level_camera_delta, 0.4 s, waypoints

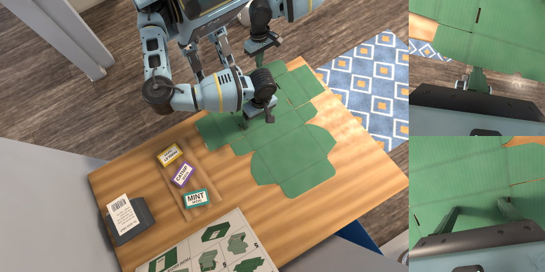R 157 713 256, 11 98 -19, -88 0 -48, 90. L 179 698 500, 16 95 -27, -87 1 -49, 0. Base. Camera 1581, -8 96 26, 100 8 0

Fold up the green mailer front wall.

R499510501502499501501 L521468460499500501500 B500500500
